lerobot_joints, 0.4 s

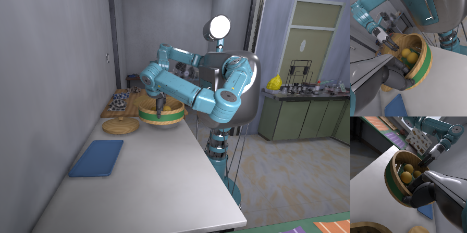R joints 115 26 -111 116 90 -35 14, 393 21 996, 0 0 -100, 21 98 0, 1, tips 15 38 124, 21 53 125, 4 55 125. L joints 63 53 -43 98 105 -94 -61, 442 248 996, 0 1 -100, 21 98 1, 2, tips 15 -41 124, 21 -57 125, 4 -58 125. Torso joints 303. Base. Camera 512 987 1274, -18 -92 -36, -98 18 3
{"right_j1.pos": 114.8, "right_j2.pos": 25.6, "right_j3.pos": -111.2, "right_j4.pos": 116.2, "right_j5.pos": 90.0, "right_j6.pos": -35.0, "right_j7.pos": 13.6, "right_grip.pos": 1, "right_thumb_x.pos": 14.9, "right_thumb_y.pos": 37.7, "right_thumb_z.pos": 124.0, "right_index_x.pos": 21.1, "right_index_y.pos": 53.1, "right_index_z.pos": 124.8, "right_middle_x.pos": 4.4, "right_middle_y.pos": 55.1, "right_middle_z.pos": 125.1, "left_j1.pos": 62.8, "left_j2.pos": 52.7, "left_j3.pos": -42.9, "left_j4.pos": 98.0, "left_j5.pos": 105.0, "left_j6.pos": -93.9, "left_j7.pos": -61.1, "left_grip.pos": 2, "left_thumb_x.pos": 15.2, "left_thumb_y.pos": -40.9, "left_thumb_z.pos": 123.6, "left_index_x.pos": 20.8, "left_index_y.pos": -57.4, "left_index_z.pos": 124.6, "left_middle_x.pos": 3.9, "left_middle_y.pos": -57.6, "left_middle_z.pos": 124.6, "t1.pos": 302.5, "forward.pos": 0.0, "left.pos": 0.0, "turn_left.pos": 0.0}

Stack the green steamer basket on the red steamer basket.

{"right_j1.pos": 115.2, "right_j2.pos": 37.8, "right_j3.pos": -110.8, "right_j4.pos": 121.2, "right_j5.pos": 97.7, "right_j6.pos": -37.8, "right_j7.pos": -1.1, "right_grip.pos": 0, "right_thumb_x.pos": 17.1, "right_thumb_y.pos": 58.6, "right_thumb_z.pos": 115.4, "right_index_x.pos": 20.1, "right_index_y.pos": 41.5, "right_index_z.pos": 119.6, "right_middle_x.pos": 4.0, "right_middle_y.pos": 48.1, "right_middle_z.pos": 121.4, "left_j1.pos": 63.6, "left_j2.pos": 48.4, "left_j3.pos": -44.4, "left_j4.pos": 105.7, "left_j5.pos": 101.8, "left_j6.pos": -89.6, "left_j7.pos": -48.4, "left_grip.pos": 0, "left_thumb_x.pos": 17.3, "left_thumb_y.pos": -59.5, "left_thumb_z.pos": 115.6, "left_index_x.pos": 20.3, "left_index_y.pos": -46.5, "left_index_z.pos": 120.3, "left_middle_x.pos": 4.2, "left_middle_y.pos": -52.7, "left_middle_z.pos": 122.4, "t1.pos": 305.9, "forward.pos": 0.0, "left.pos": 0.0, "turn_left.pos": 0.0}
